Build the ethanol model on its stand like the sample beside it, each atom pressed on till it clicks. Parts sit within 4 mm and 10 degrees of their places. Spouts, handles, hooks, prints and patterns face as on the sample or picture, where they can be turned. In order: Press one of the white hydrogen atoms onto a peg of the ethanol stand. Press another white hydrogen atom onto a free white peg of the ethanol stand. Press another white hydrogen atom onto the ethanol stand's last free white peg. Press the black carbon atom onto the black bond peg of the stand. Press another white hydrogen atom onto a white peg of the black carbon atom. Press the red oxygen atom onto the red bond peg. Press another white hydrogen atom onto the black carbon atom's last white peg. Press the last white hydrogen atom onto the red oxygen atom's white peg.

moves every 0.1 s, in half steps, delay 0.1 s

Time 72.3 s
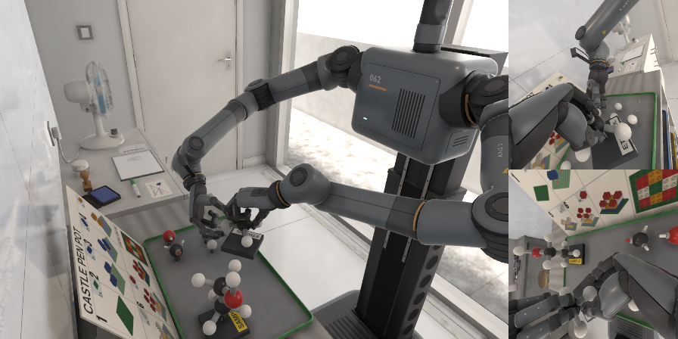C529 R480634421587518455458575449038t517518624i526573625m506574625r487542562e502576524 L492629419477596517593527476030t515480624i525435624m506432624r486457556e595575348

R476492514t500499500i500503500m500502500r500499504e493488494 L489524489502488499500
R466490518504500505500t500493500i501508500m500508500 L477538481502478499500
R462490518509498511500t500489500i501512500m500511500 L467544477504472498500
R466494512515498520500 L462546475504468498500t510448475i498526488m500527485
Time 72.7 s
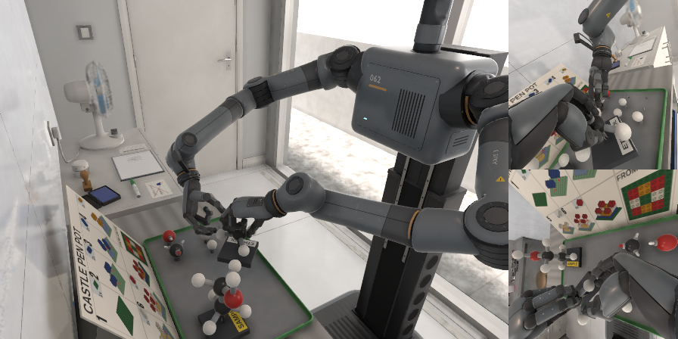C529 R475632424587520455457575450041t517518624i526576625m506576625r487540566e501574523 L489635416476596516595526484030t515480624i525435624m506432624r486457556e595581351

R472498505519498525500 L464542476504466500500
R475500502522498528500 L473536481504472500500
R474502500522498528500m500501500 L482530488502482499500e492526527
R472506496520498529500 L491522495500490500500e493514516
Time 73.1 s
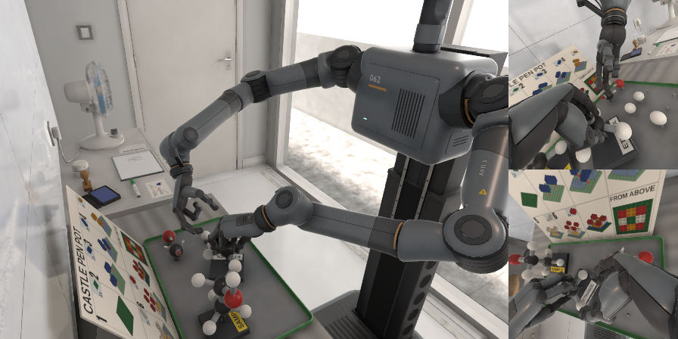C529 R467633425582543461443572460059t517509624i527585625m506584625r487540567e499569522 L481646411474596513596525508030t516480624i525435624m506433624r486457556e594592359

R470508495521498530500 L497518499t506458486i498520493m500521490e497508510
R467510494523498530500 L500508500t502485497i499507498m500508497
R465510493522498528500 Lt500501500i500499500m500499500
R463514493522498528500 Li500499500
